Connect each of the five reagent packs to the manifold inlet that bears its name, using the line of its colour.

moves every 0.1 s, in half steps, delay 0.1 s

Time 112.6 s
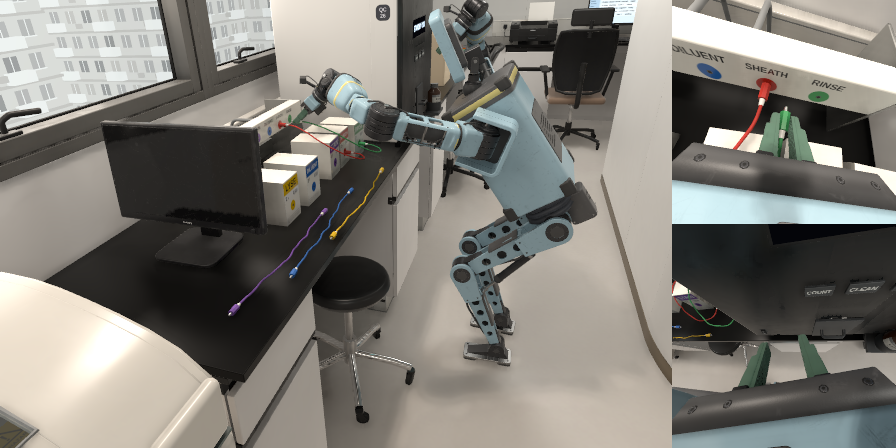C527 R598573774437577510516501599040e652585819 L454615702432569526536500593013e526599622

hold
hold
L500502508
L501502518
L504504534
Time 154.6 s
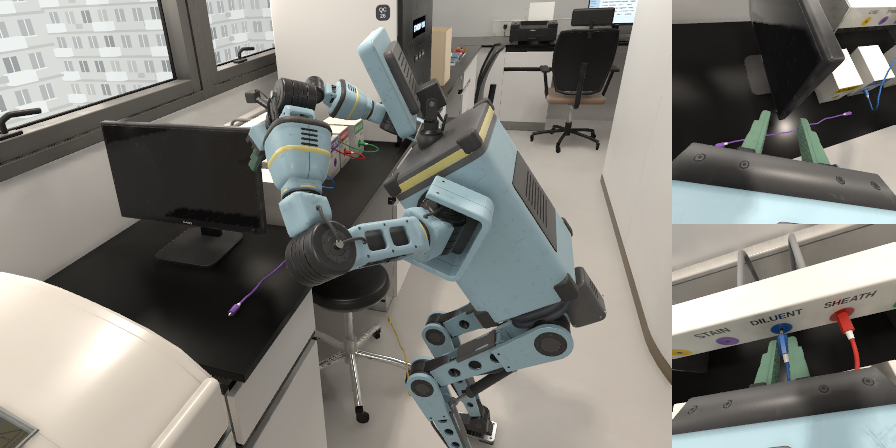C527 R436619676432569526536500593013e543611671 L449589511455575548573500568039e482603431

hold
R498500500
R496502502500500498500
R492502504
R490502505
R490500505
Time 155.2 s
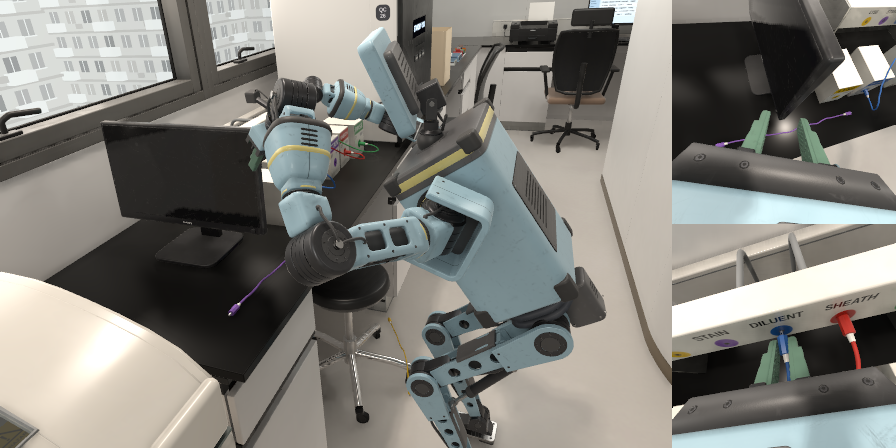C527 R435620677433570526536500593013e542611670 L449589511455575548573500568039e482603431

R486498505502500502500
R484498507502500504500
R480496507502500506500
R476494509
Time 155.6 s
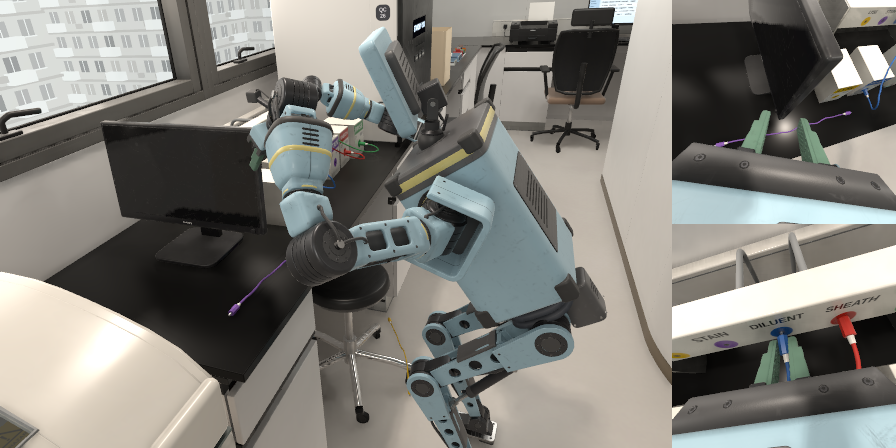C527 R434620677434570526536500593013e541611669 L449589511455575548573500568039e482603431

R474492509502500508500
R471492512
R469494514505502510500
R467498514
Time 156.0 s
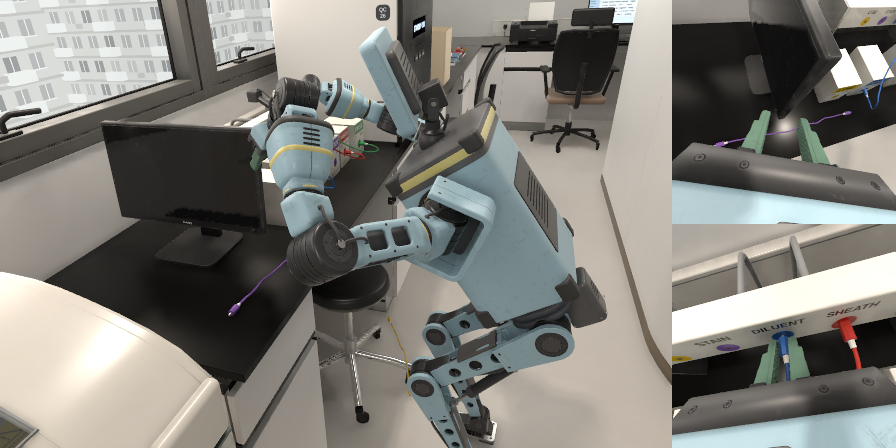C527 R433619677434570526536500593013e540610668 L450588510455575548573500568039e482603431

R465500514
R463500514e492494490
R463500516
R492506502500500500500
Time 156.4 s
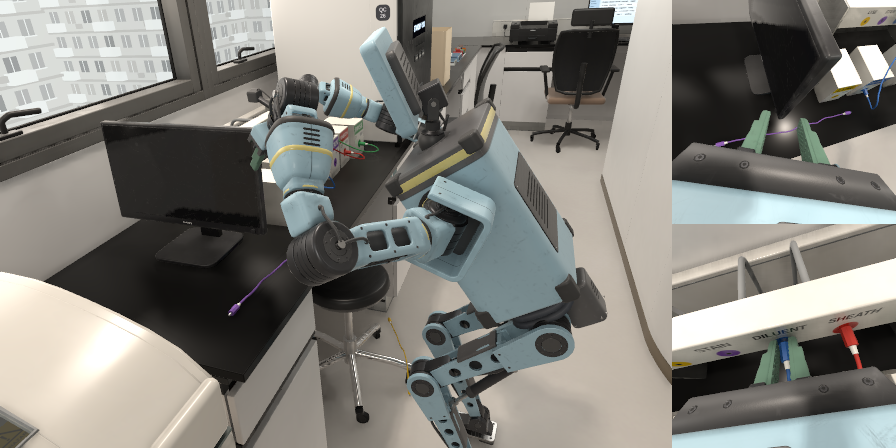C527 R432618678434570527536499593013e538609667 L450588510455575548573500568039e482603431

hold
hold
hold
hold
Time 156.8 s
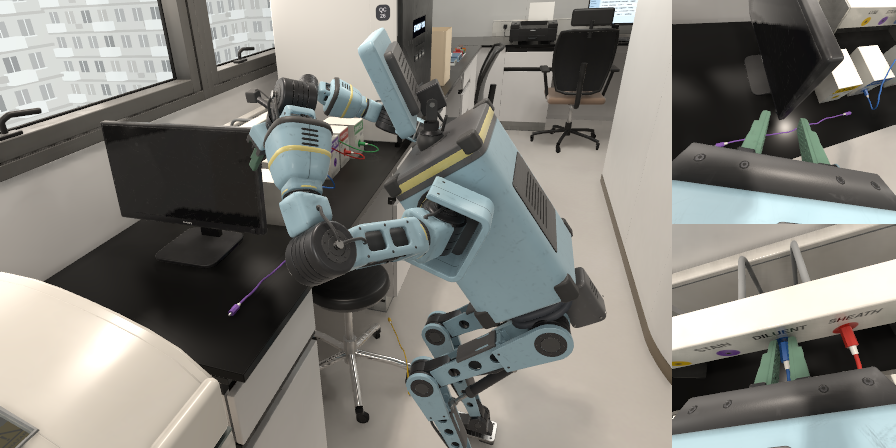C527 R432618678434570527536499593013e539609667 L449589511455575548573500568039e482603431

hold
R492506502500500502500
R492506502502500506500
R492508502503502512500
R492508502505500514500
R492508502505500512500
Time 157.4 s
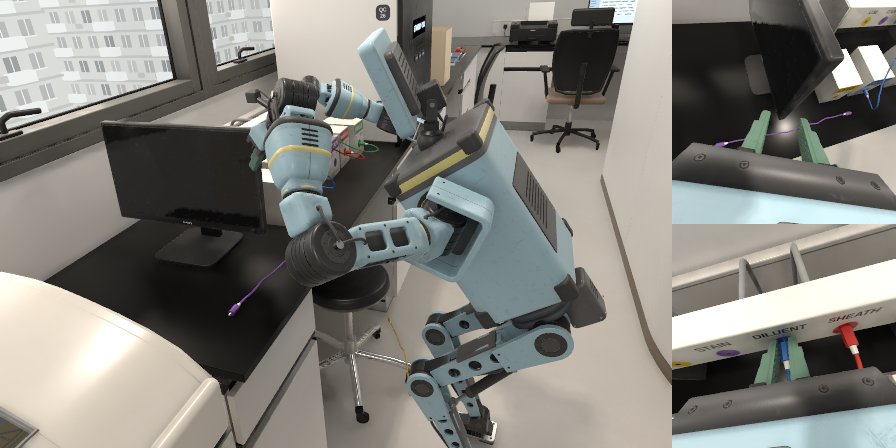C527 R432618678431567528537499593013e541610669 L449589511455575548573500568039e482603431

R494508500503500510500
hold
hold
hold
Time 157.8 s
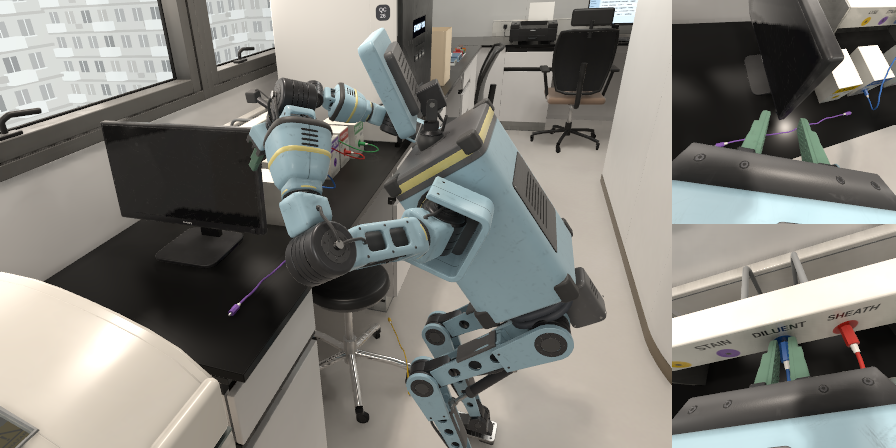C527 R432619678427561530537499593013e543613671 L449589511455575548573500568039e482603431

R490506503
hold
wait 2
R486504505502500502500
R482504507
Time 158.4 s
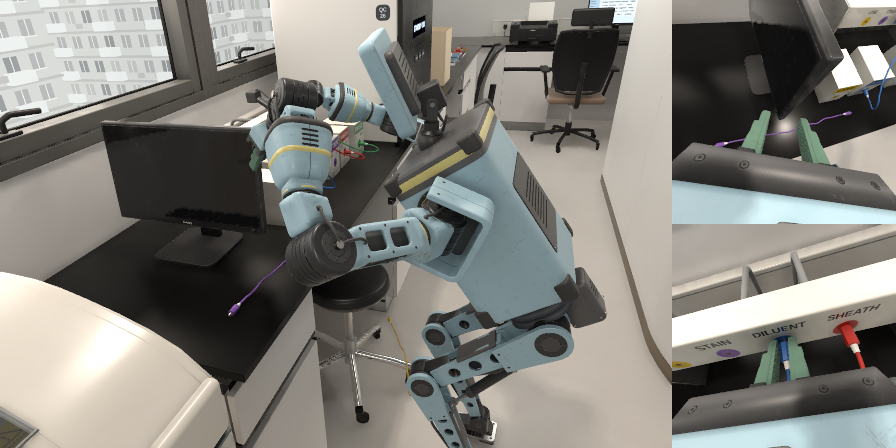C527 R432619678427562529537500593013e543612671 L449589511455575548573500568039e482603431

R478502509502500504500
R474500509502500506500
R469500512502500508500
R465498514503500510500
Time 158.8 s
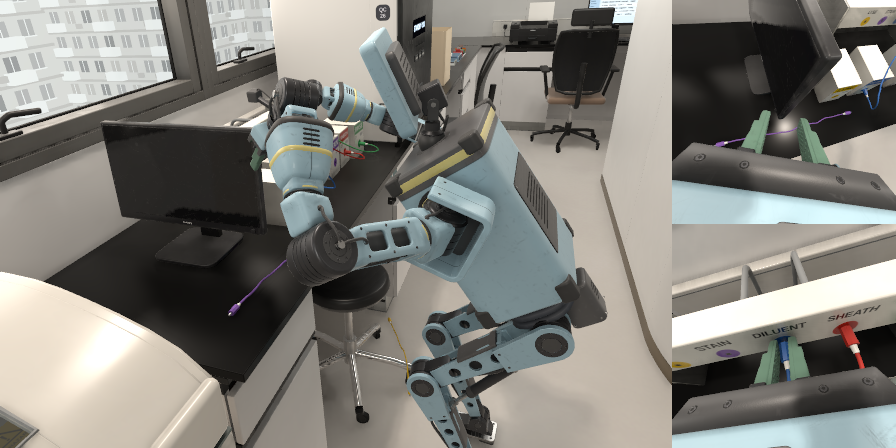C527 R432618678428562530537499593013e542612670 L450588511455575548573500568039e482603431

R463498514
R459498516
R490508503500500500500
R490508503500500498500
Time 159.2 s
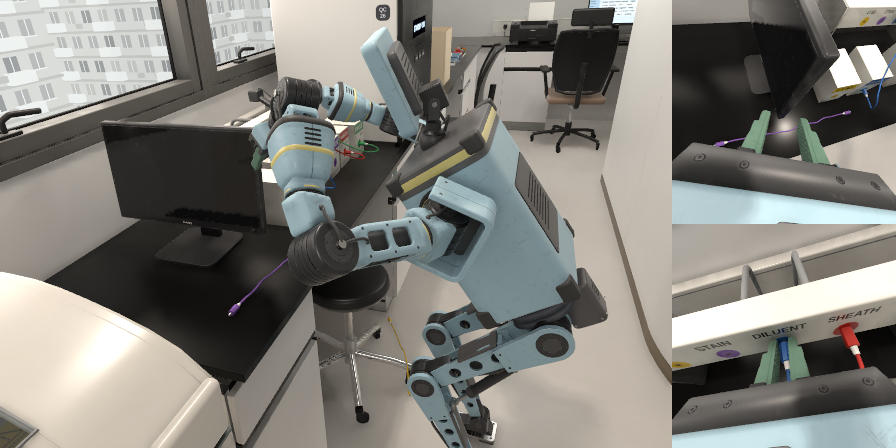C527 R432618678428563529537499593013e541612669 L450588510455575548573500568039e482603431

hold
hold
hold
hold
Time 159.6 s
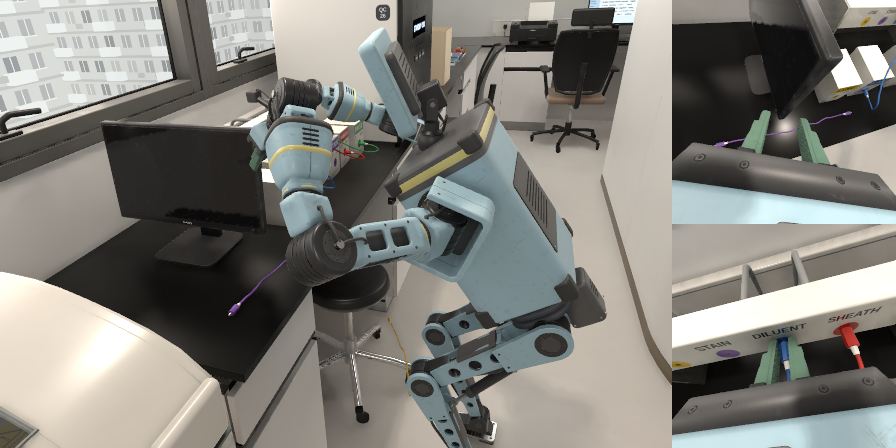C527 R432618678428563529536499593013e542612670 L449589511455575548573500568039e482603431

R488508501500500500510
R490510501500500498508
R494514498498500494500
R500518494495498490500
R504522496493498488500
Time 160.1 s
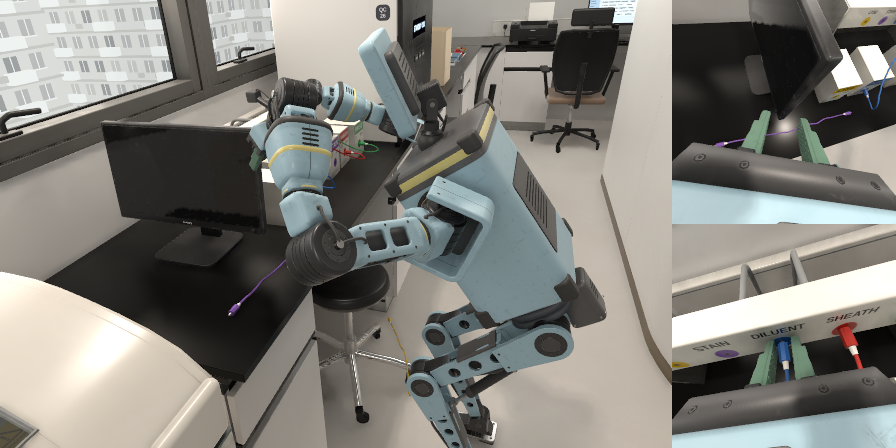C527 R432619678429564529536499593021e542612670 L449589511455575548573500568039e482603431

R508512498494498490500
R508506498
hold
hold
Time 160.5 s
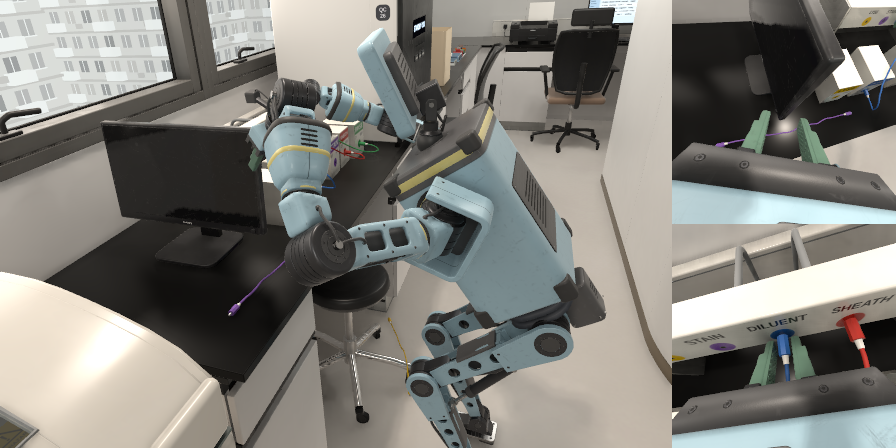C527 R433622677433570525535500594021e541612669 L449589511455575548573500569039e482603431

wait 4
R502500500
hold
hold
hold
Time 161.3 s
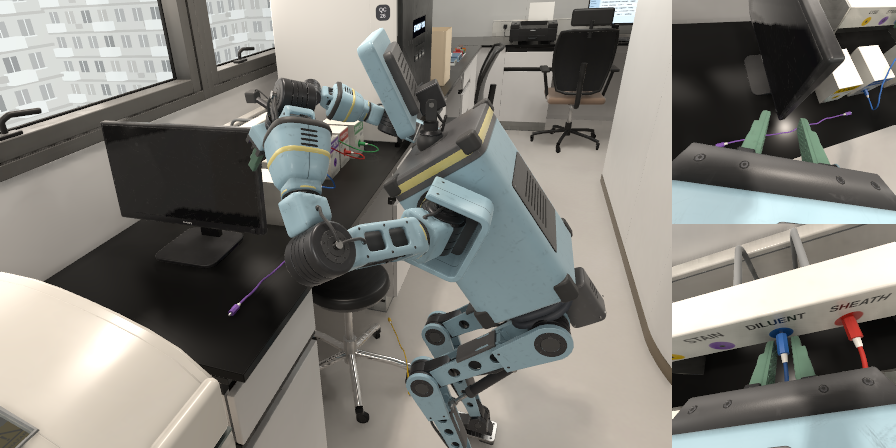C527 R433622677433570525535500594021e541612669 L449589511455575548573500568039e482603431

R500500500500500500479
hold
hold
hold
hold
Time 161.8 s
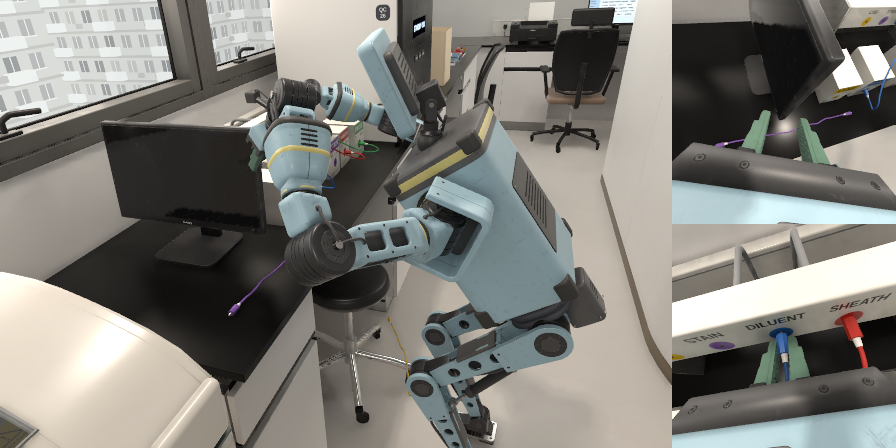C527 R433622677433570525535500594013e541612669 L449589511455575548573500568039e482603431

hold
R498500500
R496500502
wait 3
R494498502
R490498505502500502500
R484496507502500504500
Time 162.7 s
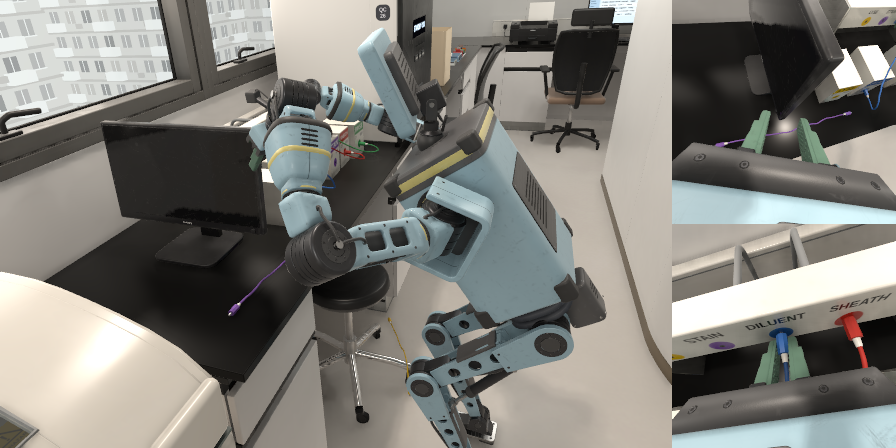C527 R433622677433570525535500594013e541612669 L449589511455575548573500568039e482603431

R480494509
R476494509502502506500
R473492511502502508500
R467490514503500510500
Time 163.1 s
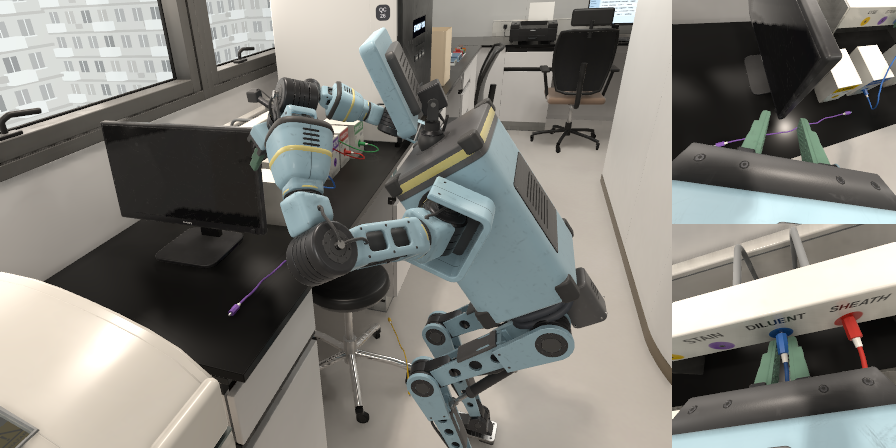C527 R433622677434570525535500593013e540612669 L450588511455575548573500568039e482603431

R465490514
R494506502500500500500
hold
hold
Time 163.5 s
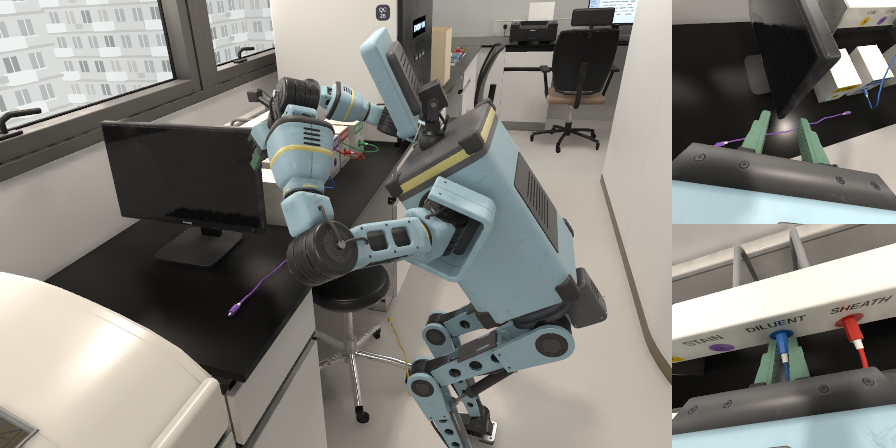C527 R433622678433570525535500594013e540612668 L449588511455575548573500568039e482603431

hold
hold
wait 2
R494506500
R496506500500500498517
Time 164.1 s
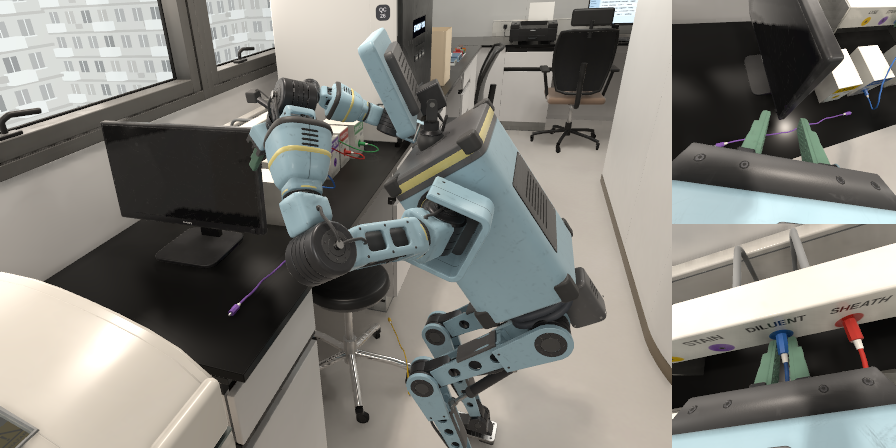C527 R433622678433570525536500593013e540612669 L449589511455575548573500568039e482603431

hold
R498506498
hold
R502498500
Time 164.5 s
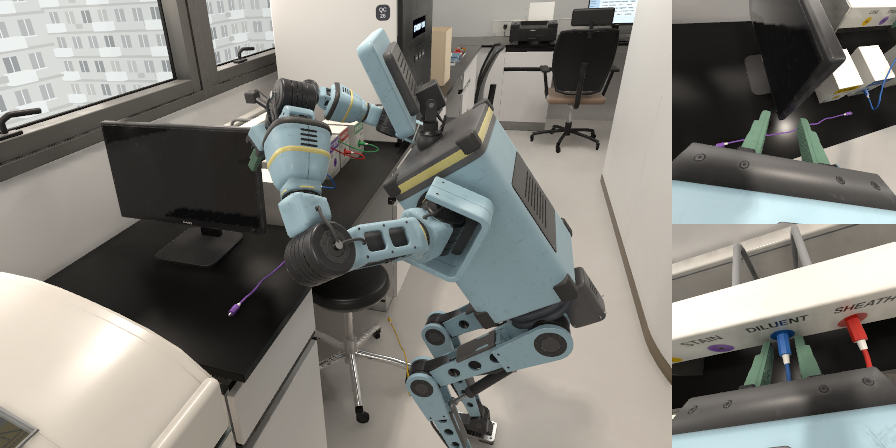C527 R432623677434571525535500594030e540612668 L449589511455575548573500569039e482603431

hold
hold
hold
R506492498 L506502504500506500500
R514482495 L514506507500512500497
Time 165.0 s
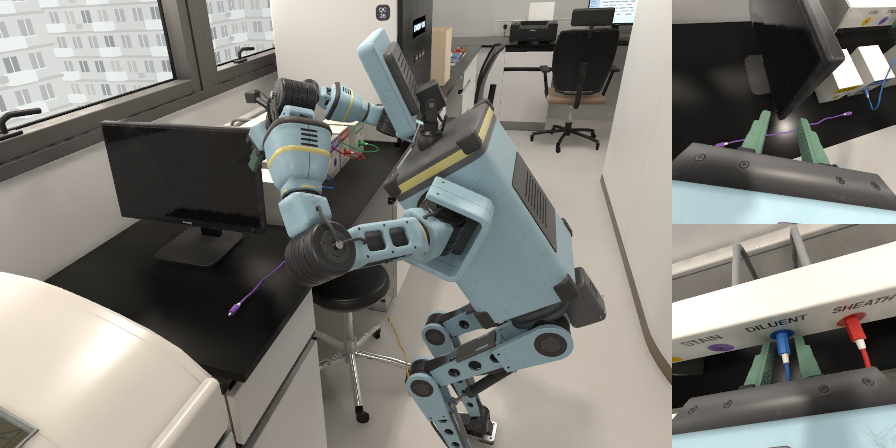C527 R432623677434571525536500593030e540612668 L449589511455575548573500568039e482603431

R525468489 L525508511500520500500
R535456482498498498503 L533510514500528500500
R540448468498494492500 L535514516500530500500
R544444452495492486540 L535514518500532500496
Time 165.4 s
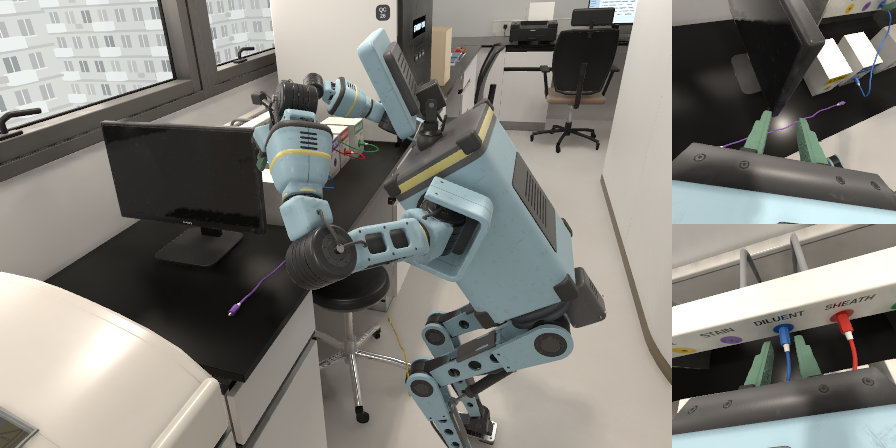C527 R437616675434571525535500594033e543610670 L454591513463576554582500557036e482605430

R537450434493492480540 L535514518500532500500
R526462423493496476540e474454467 L537514516502532500497
R512494425493502478540e472466467 L537514514502532500500
R503522436495504484534 L533514514500530500500
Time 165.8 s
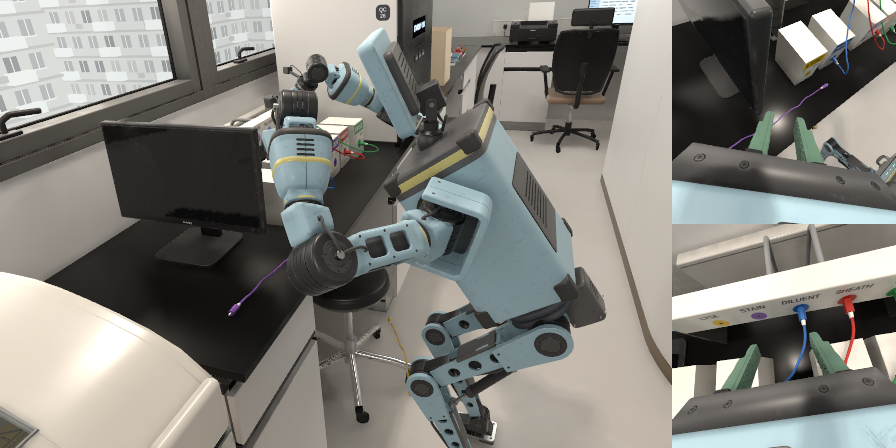C527 R445605662443580518531500595076e540601666 L462594517477575562593500536029e483607429

R498530454495504488500 L527512515500522500500
R499520474 L519506511500514500500
R501510488500502496500 L510502503500508500500
hold
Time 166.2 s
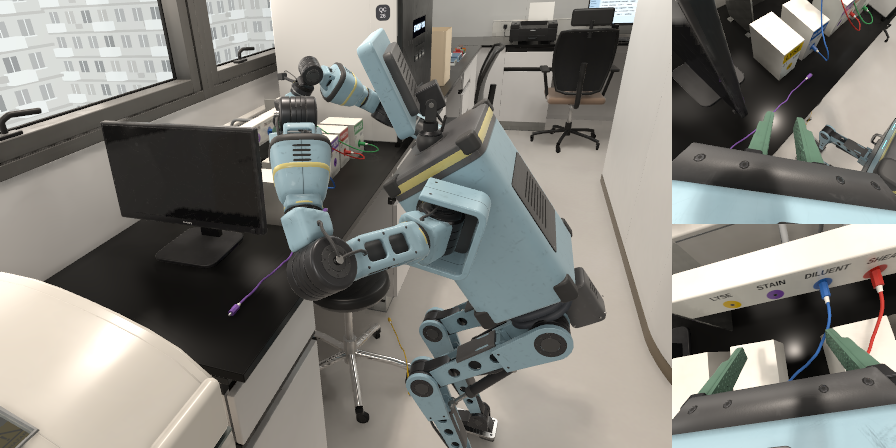C527 R445610651451585517533500594110e536601662 L468596519487575565598500519029e482609429

R498500500500500500500
hold
hold
B497496500
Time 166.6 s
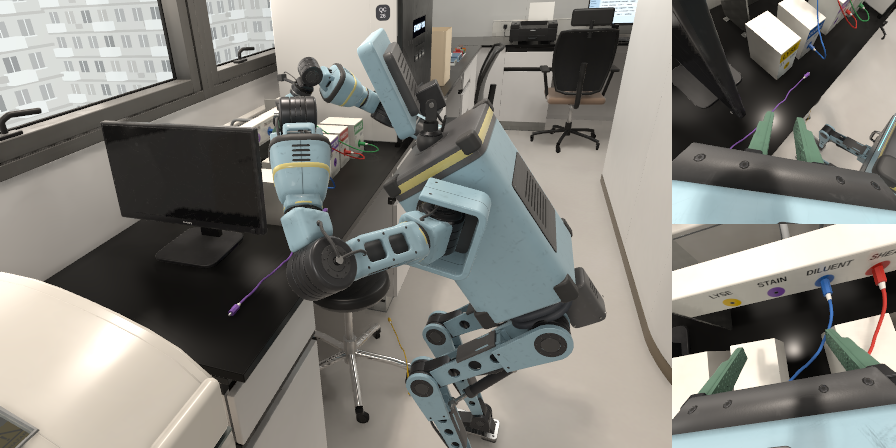C527 R445610651452586518534500594110e536600662 L468596519489575565598500518029e482609429

B493489500
B488482500
B484476501
B481471501
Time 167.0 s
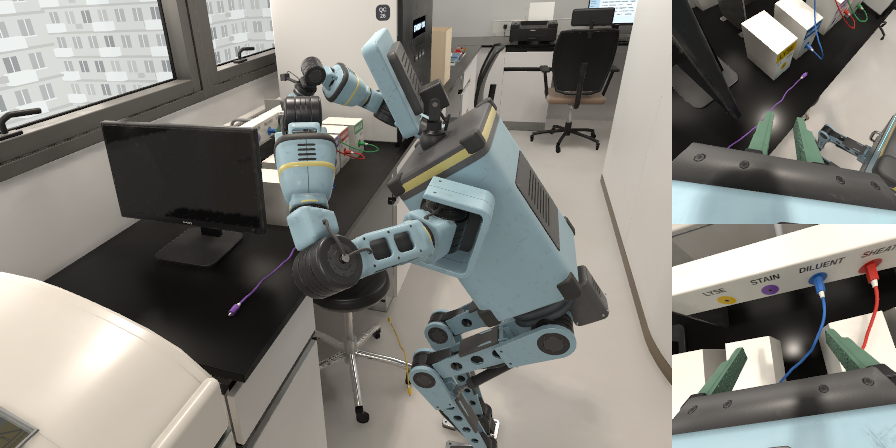C527 R449610653452586518534500594110e540600665 L472596522489575565598500518029e486609432

B480468501
B479468501
B480469501
B482472501
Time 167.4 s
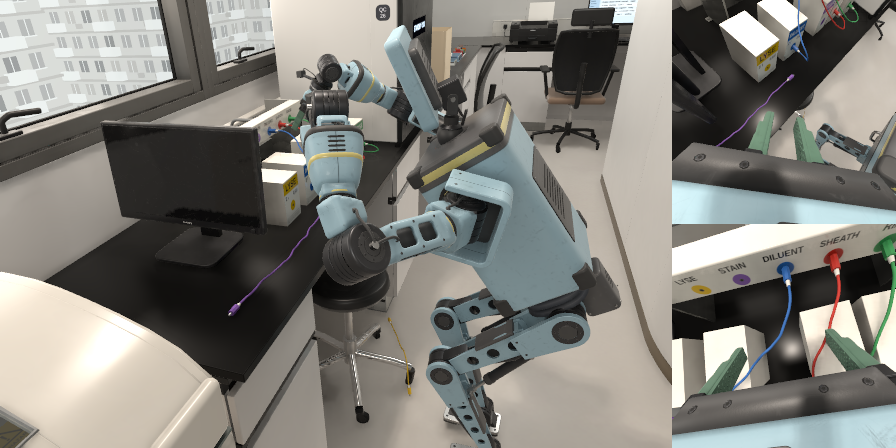C527 R462610663452586517533500594110e552600674 L485596531488575565598500518029e500609441

B484476501
B488483501
B493490501
B498496500
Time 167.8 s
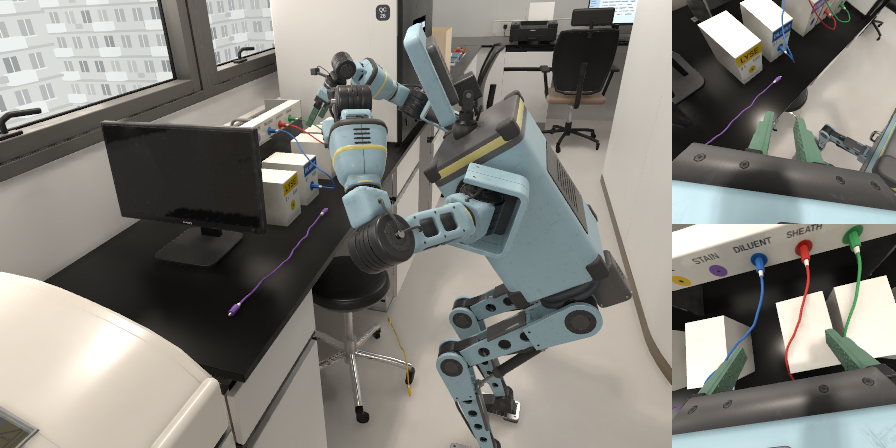C527 R473610670451586517533500594110e562601681 L496596539488575565598500518029e511609448

B501495500
B502489500
B501481500
B501474500
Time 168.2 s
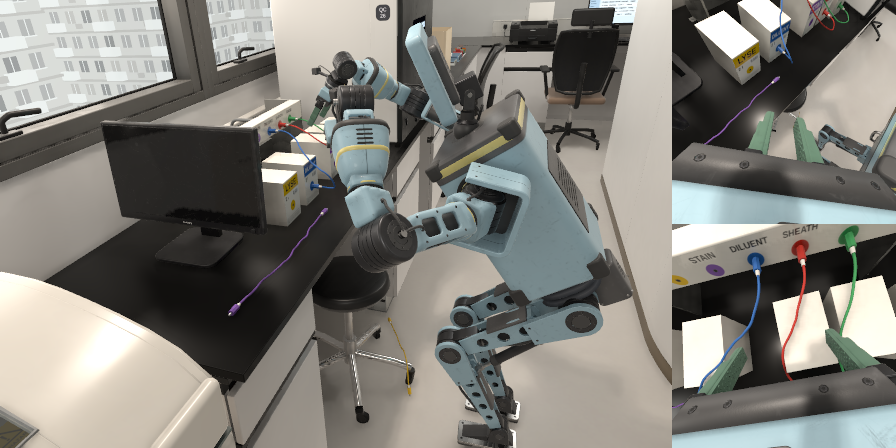C527 R473610671452586517533499594110e564601684 L497596540488575565598500518029e512609451

B501470500
B501468501
B501467501
B502469500
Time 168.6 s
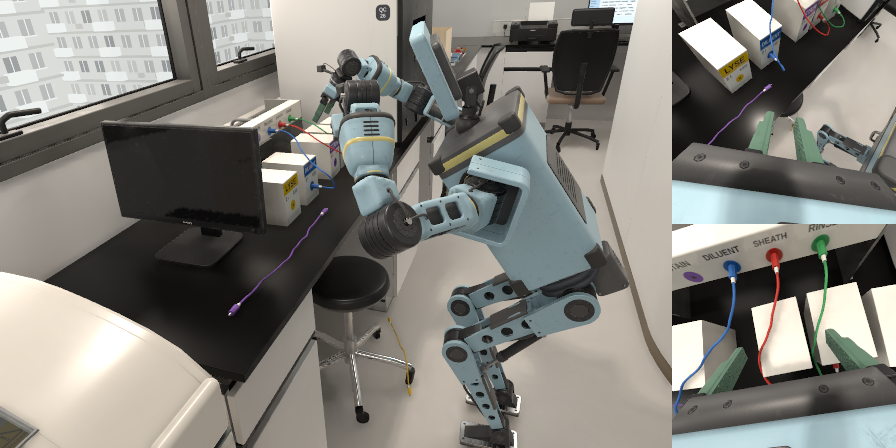C527 R477610684452586517533500594110e568600696 L501596553488575565598500519029e516609463

B502472500
B501477500
B501483500
B500491500
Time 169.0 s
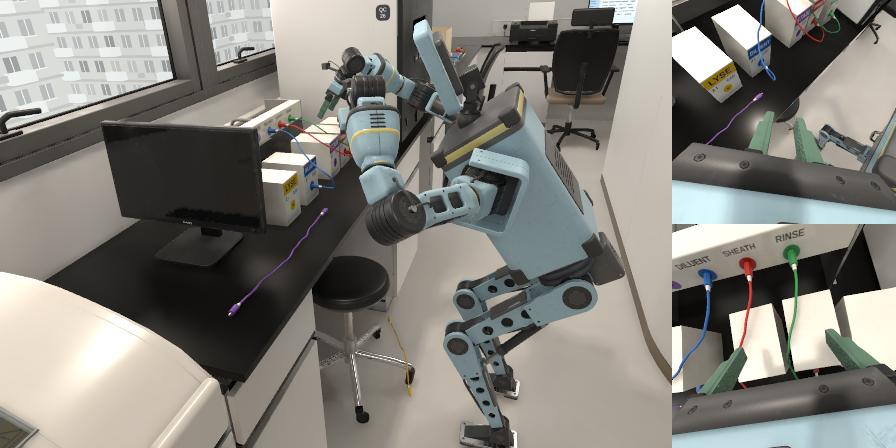C527 R481610695452586517533500594110e571601708 L505596564488575565598500519029e520609475

hold
hold
hold
hold
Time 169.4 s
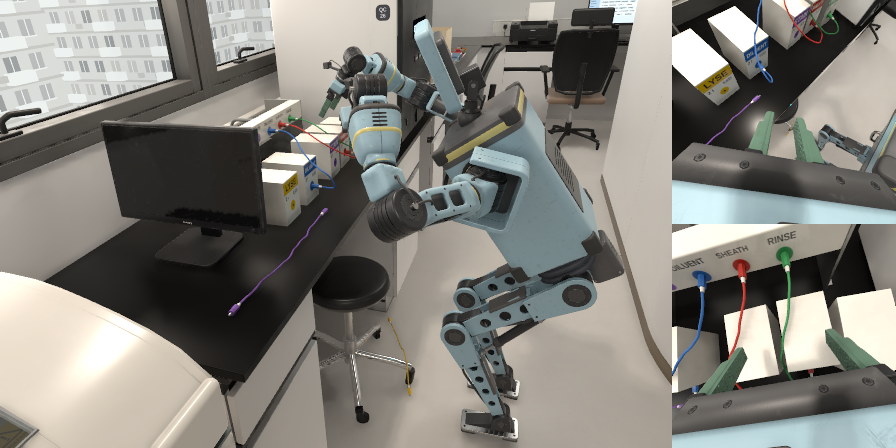C527 R482610698452586517533500594110e572601710 L506596567488575565598500519029e521609477

hold
hold
hold
R501500486500502498500 L494508502500504500500
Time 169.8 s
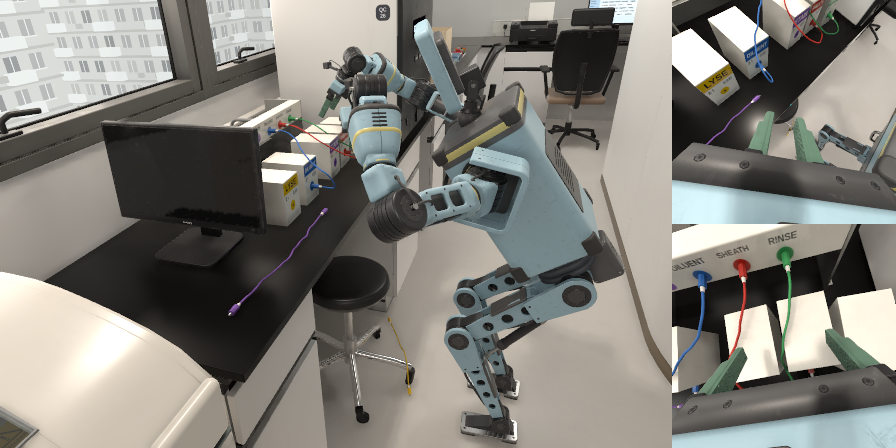C527 R482610698452586517533500594110e572600710 L506596567488575565598500519029e521609477

R500502470498504494500 L486520509500508500500
R499504442495504488500 L475540513500514500500
R494506420493504484500 L465558518500520500500
R472514421493498480500 L457570522500526500500
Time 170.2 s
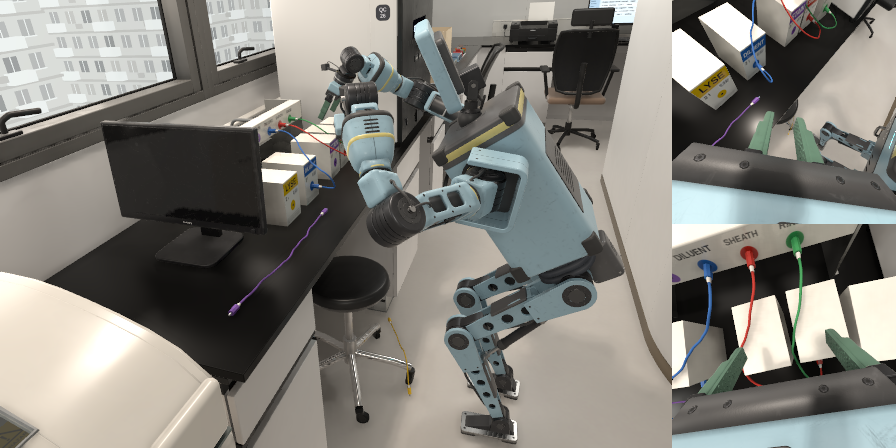C527 R482610689457589516535500594110e569599706 L502602569493575565599500510029e520612477

R449524441493492478500 L453576526500530502500
R439542479495492482500 L453582522500528502500
R442552511495496488500 L455586514500526500500e491530510
R457544522498498494500 L459586512500522500500
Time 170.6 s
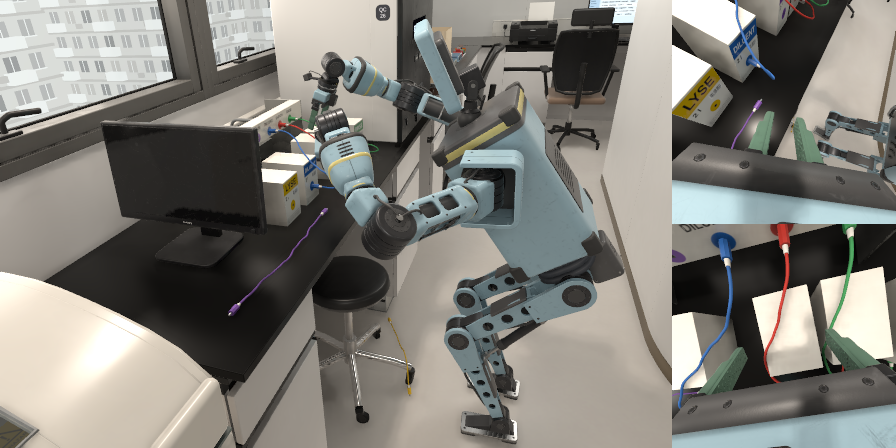C527 R471617679470595510531500595110e557597690 L492619574508575566599500489029e517620480

R473526515500498498500 L463584516500520502500
R486512509 L466578536500520502500
R496504504500500500500 L467566556498520500500
L467560566498518500500
